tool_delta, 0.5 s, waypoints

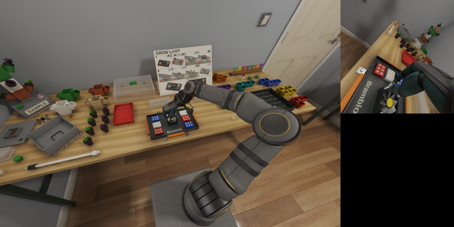R -7 517 438, 0 100 0, -100 0 7, 0, tips 13 30 105, 14 50 106, 6 37 54. Base. Camera 603, 0 74 67, 100 0 0

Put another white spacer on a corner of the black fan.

R500500510500500500499t502510497i502490497m500501499 B500500500
